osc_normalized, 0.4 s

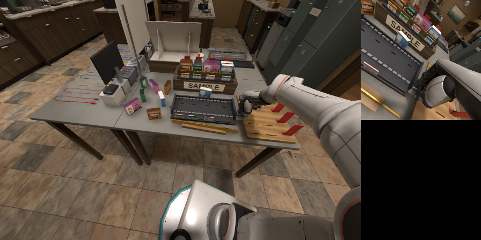R 568 56 76, -2 -6 -100, 96 28 -3, 0, tips 21 55 176, 34 74 178, 8 76 178, -14 60 80, -31 59 72. Base. Camera 10 188 582, 58 26 -77, 41 -91 0

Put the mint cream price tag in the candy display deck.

[-0.117, 0.369, -0.134, -0.056, 0.021, -0.005, 1.00, 0.000, 0.000, 0.000, 0.000, 0.000, 0.000, 0.000, 0.000, 0.000, 0.000, 0.000, 0.000, 0.000, 0.000, 0.000, 0.000, 0.000, 0.000]
